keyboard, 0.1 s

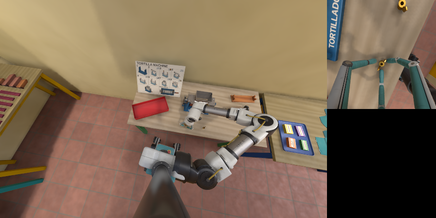R 204 1005 229, 0 100 0, -37 0 -93, 35, tips 0 -24 199, 21 12 200, -21 12 199. Base. Camera 1018, 0 93 36, 100 0 0

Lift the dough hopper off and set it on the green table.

> r5
